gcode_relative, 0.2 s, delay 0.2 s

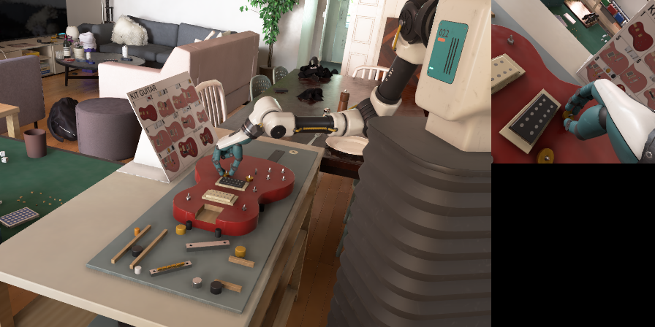R 404 -413 68, 0 0 -100, 95 -32 0, 13, tips 15 34 124, 24 61 125, 7 61 125, -10 42 56, -22 42 51. Base. Camera 611 739 604, -20 -90 -40, -98 18 9

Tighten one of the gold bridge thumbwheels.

G91 G1 X0.1 Y1.2 Z0.2 A0.0 B0.1 C-23.4 S0.0
M100 (thumb) -1.1 -2.9 2.0
M100 (index) 1.0 1.8 0.9
M100 (middle) 1.0 1.9 1.0
M100 (ring) 0.2 -0.1 3.1
M100 (little) 0.5 -1.0 2.2
